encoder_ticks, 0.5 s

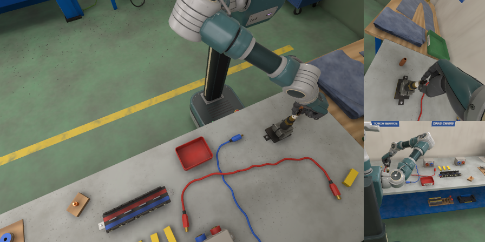R joints 126 42 -135 105 -46 34 143, 520 -75 1005, 0 -1 -100, 34 94 -1, 4, tips 15 32 125, 16 58 125, 6 44 74, -10 41 66, -21 39 59. Torso joints 681. Base. Camera 667 -576 1608, -43 16 -89, 41 91 -3
3479,2524,514,3240,1529,2436,3674,4,15,32,125,16,58,125,6,44,74,-10,41,66,-21,39,59,681,0,0,2048

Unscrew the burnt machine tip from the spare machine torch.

3269,2439,750,2967,1635,2928,3052,0,16,48,120,19,45,120,6,44,68,-10,41,60,-20,39,55,681,0,0,2048
